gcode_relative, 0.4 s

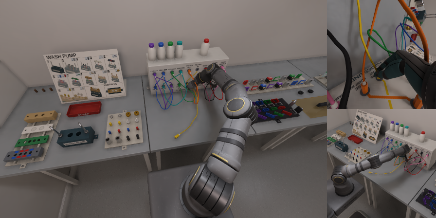R 651 -146 77, 68 -12 -73, -19 92 -33, 0, tips 13 29 106, 14 44 106, 5 37 57. Base. Head -10 51. Camera 14 144 675, 62 -11 -78, -17 -98 0

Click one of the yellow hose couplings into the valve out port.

G91 G1 X0.7 Y2.5 Z-0.5
M100 (thumb) 0.5 2.7 -0.8
M100 (index) 0.5 -0.9 -0.4
M100 (middle) 0.0 0.0 -2.5
